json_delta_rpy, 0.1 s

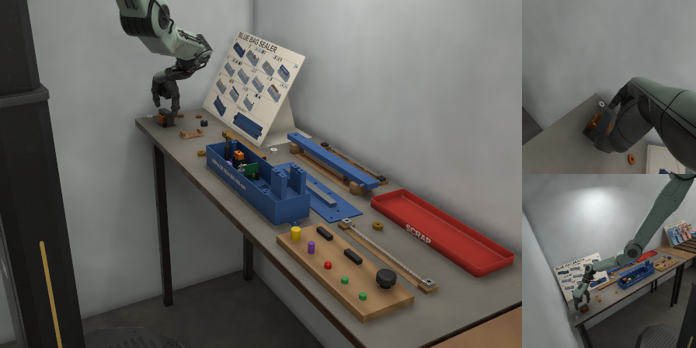R 438 468 61, -3 12 -99, -19 98 12, 45, tips 19 12 149, 19 100 150, 8 53 89, -14 48 80. Base. Camera -305 -1154 671, 51 74 -43, 83 -56 2

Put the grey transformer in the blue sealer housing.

{"arm": {"position": {"x": -0.1, "y": 0.1, "z": -4.1}, "thumb": {"thumb_x": -0.1, "thumb_y": 2.1, "thumb_z": 0.0}}}
